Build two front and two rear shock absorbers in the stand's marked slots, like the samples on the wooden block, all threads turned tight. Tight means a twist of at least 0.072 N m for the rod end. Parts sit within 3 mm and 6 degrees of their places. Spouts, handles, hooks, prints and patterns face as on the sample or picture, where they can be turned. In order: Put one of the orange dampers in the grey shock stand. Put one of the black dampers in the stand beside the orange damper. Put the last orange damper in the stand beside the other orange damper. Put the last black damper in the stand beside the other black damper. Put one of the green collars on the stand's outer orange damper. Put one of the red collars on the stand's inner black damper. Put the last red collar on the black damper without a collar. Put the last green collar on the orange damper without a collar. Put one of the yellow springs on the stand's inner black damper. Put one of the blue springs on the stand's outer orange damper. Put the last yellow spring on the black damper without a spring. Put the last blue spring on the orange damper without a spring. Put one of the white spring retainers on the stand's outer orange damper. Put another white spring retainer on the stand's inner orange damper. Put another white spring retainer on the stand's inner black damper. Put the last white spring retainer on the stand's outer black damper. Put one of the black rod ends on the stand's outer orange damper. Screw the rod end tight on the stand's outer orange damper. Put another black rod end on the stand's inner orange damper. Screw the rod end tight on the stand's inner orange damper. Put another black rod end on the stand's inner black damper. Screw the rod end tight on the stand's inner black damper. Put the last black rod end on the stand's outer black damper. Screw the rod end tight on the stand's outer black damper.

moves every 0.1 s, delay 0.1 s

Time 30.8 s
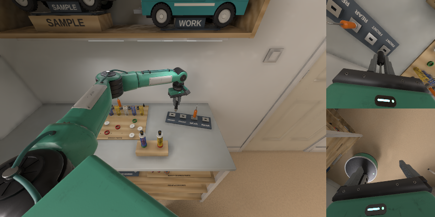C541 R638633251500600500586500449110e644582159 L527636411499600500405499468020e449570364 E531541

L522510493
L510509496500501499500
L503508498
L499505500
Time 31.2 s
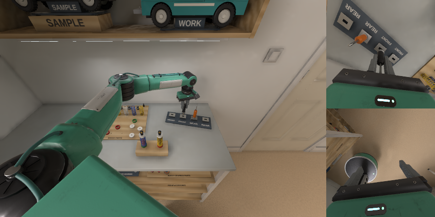C541 R637633251500600500586500449110e644582159 L536640408500600500404500470020e455572363 E531541

hold
hold
L499499499
hold
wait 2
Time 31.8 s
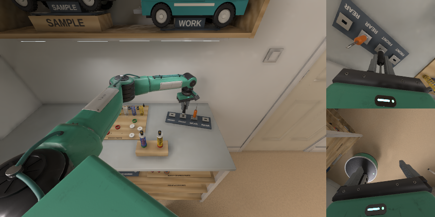C541 R638633251500600500586500449110e644582159 L536641408500600500404500471020e455573363 E531541

hold
L497499500
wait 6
L499500499
L499502499
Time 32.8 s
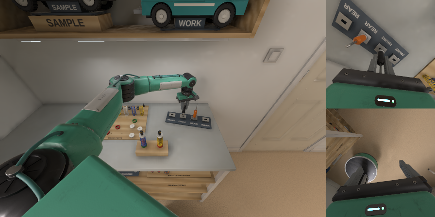C541 R638633251500600500586500449110e644582159 L536642408500600500404500471020e455573363 E531541

L499504499e505500500
L499505499
L499504500
L499505500
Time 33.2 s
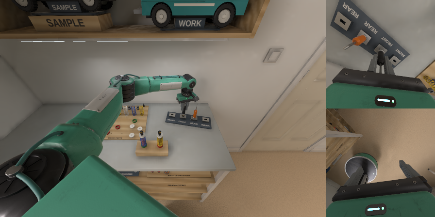C541 R638633251500600500586500449110e644582159 L536644408500600500404500471020e455573363 E531541

L499505499
L499505499
L498505499
L499505499
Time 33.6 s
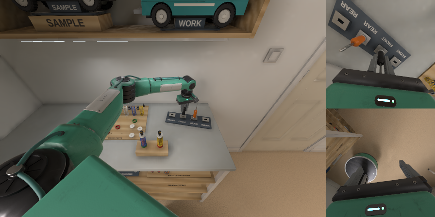C541 R638633251500600500586500449110e644582159 L536646408500600500404500471020e456575363 E531541

L499504499
L499504499
L498503500
hold
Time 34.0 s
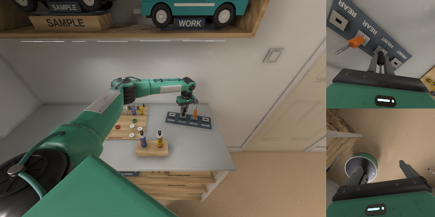C541 R638633251500600500586500449110e644582159 L536648408500600500404500471020e456576363 E531541

hold
hold
L499501499500500500520
hold
hold
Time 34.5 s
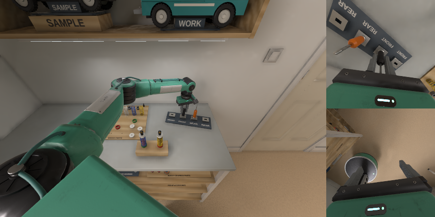C541 R638633251500600500586500449110e644582159 L536649408500600500404500471040e456576363 E531541

hold
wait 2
L498491500
L498480500
L498466500
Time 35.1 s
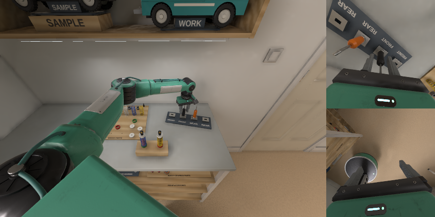C541 R638633251500600500586500449110e644582159 L536647408500600500404500471040e455574363 E531541

L495456500e496479503
L483454503500499500500e485476503
L469460506500498500500
L453473510500497500500
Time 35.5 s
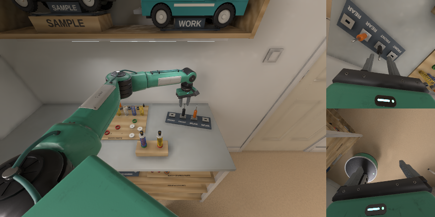C541 R637634251500600500586500449110e644582159 L531630409500600500405500470040e447565364 E531541

L441482513500497500500
L434489514500497500500e453494496
L433490514500497500500e452494492
L432492513500496500500e455495491
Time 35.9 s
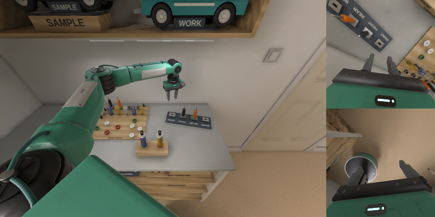C541 R638633251500600500586500449110e644581159 L507622415500600501406501466040e427562362 E531541

L433494513500496501500
L433495514500497501500
L433495514500497500500
L433498513499496500500
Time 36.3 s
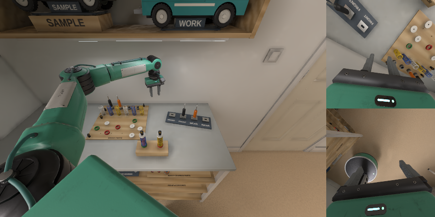C541 R638633251500600500586500449110e644582159 L479620421500600501408500461040e408562356 E531541

L433499513500496500500e470499486
L432501514500497500500e473496487
L433502514500497500500
L433504513500496501500
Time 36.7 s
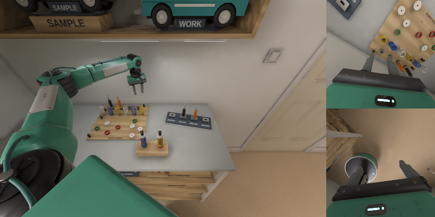C541 R638633252500600500586500449110e645582159 L451620427501600500410500456040e396561349 E531541

L435503513501496501500
L441504512500497501500
L449503510500498500500
L461504508500498500500
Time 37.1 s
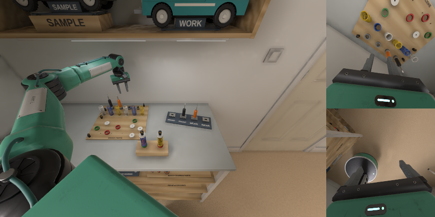C541 R638633252500600500586500449110e645582159 L425622432500600500412500452040e390563345 E531541

L472505505
L485507502
L494508500
L499506499
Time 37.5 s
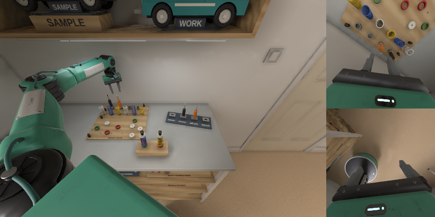C541 R638633252500600499586500449110e645582159 L415625434500600500413500451040e389564345 E531541

hold
L501500499
hold
hold
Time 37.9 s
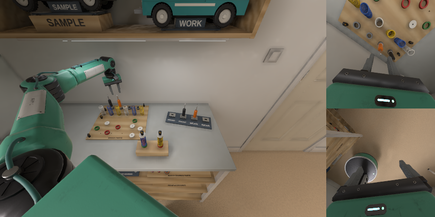C541 R638633252500600500586500449110e645582159 L415627435500600500413500451040e390564345 E531541

hold
hold
Le502496502
L501498498
hold
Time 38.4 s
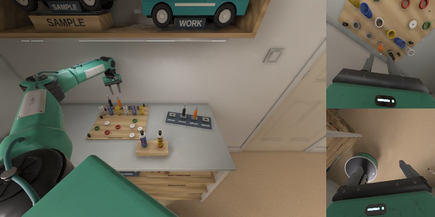C541 R638633252500600499586500449110e645582159 L415626434500600500413500451040e390563345 E531541

hold
hold
L501505498
L501513497
L501523497
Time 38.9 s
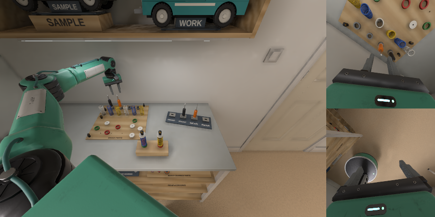C541 R638633252500600499586500449110e645582159 L416628434500600500413500451040e389564345 E531541

L501530498
L500533498
L500531499
L500525499
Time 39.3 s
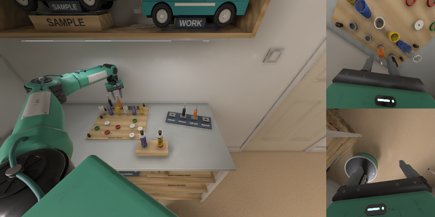C541 R638633252500600499586500449110e645582159 L416641434500600500413500451040e391568346 E531541

L500518499
L500510499
L500504499
hold
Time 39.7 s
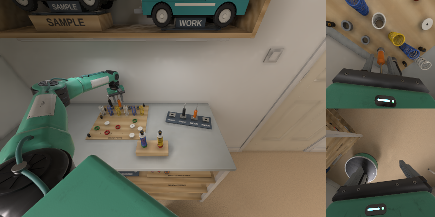C541 R638633252500600500586500449110e645582159 L416648434500600500413500451040e392570346 E531541

hold
L500499499501499500460
hold
L500499498500500500500
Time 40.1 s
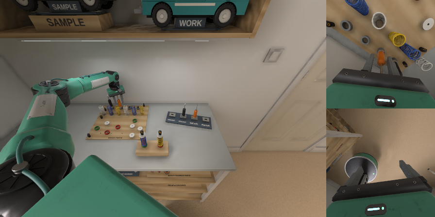C541 R638633252500600499586500449110e645582159 L416649434500600501413500450021e392570346 E531541

hold
L500498499
hold
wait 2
L500492499
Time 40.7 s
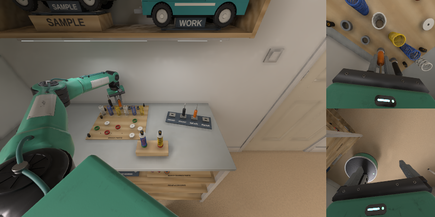C541 R638633252500600499586500449110e645582159 L416648434500600500413500450020e392570346 E531541

L500484499
L500474499
L500469498e497488499
L500468499
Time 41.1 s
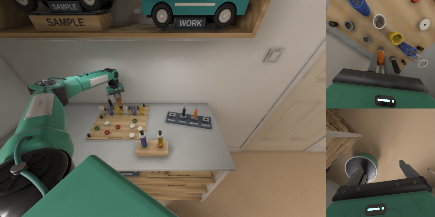C541 R638633252500600499586500449110e645582159 L416641434500600500413500450020e390567345 E531541

L500471499
L500479499
L500486499
L500492499
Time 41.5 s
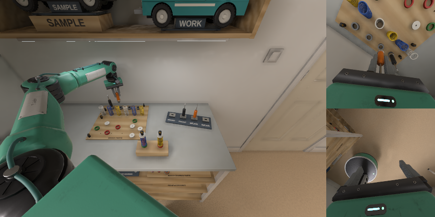C541 R638633252500600499586500449110e645582159 L416631434500600500413500450020e389565345 E531541

L500495499
hold
hold
hold
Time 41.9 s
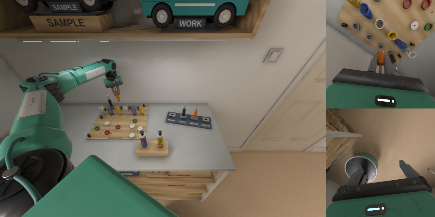C541 R638633252500600499586500449110e645582159 L416630434500600500413500450020e389564345 E531541

L506497498500502500500
L514494496500504500500
L528491493500507500500
L541489490500511500500
L554487487500515500500e512494509
